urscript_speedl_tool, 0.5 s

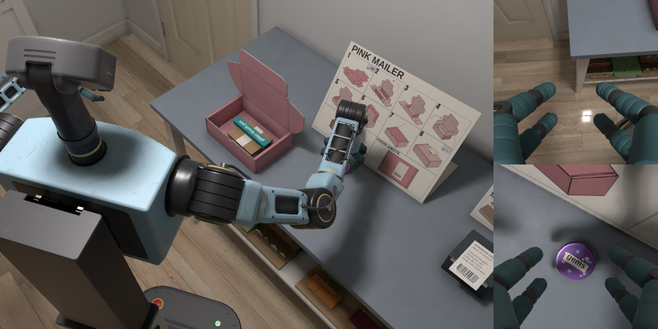R 240 1132 869, 4 99 11, 95 0 -32, 64, tips 19 -40 131, 19 40 131, -19 40 131, -19 -40 131. L -494 1014 1073, 47 81 36, 60 0 -80, 39, tips 19 28 131, 19 -28 131, -19 -28 131, -19 28 131. Base. Camera 1981, -3 80 60, 100 4 0

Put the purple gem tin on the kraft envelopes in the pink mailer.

speedl(in_tool([-0.004, 0.001, 0.046, 0.00, 0.00, 0.00]), a=5) # right
rq_move(107) # right
set_thumb([0.000, 0.000, 0.000]) # right
set_index([0.000, 0.000, 0.000]) # right
set_middle([0.000, 0.000, 0.000]) # right
set_ring([0.000, 0.000, 0.000]) # right
speedl(in_tool([0.000, 0.000, 0.000, 0.00, 0.00, 0.00]), a=5) # left
rq_move(165) # left
set_thumb([0.000, 0.000, 0.000]) # left
set_index([0.000, 0.000, 0.000]) # left
set_middle([0.000, 0.000, 0.000]) # left
set_ring([0.000, 0.000, 0.000]) # left
set_base([0.000, 0.000, 0.000])
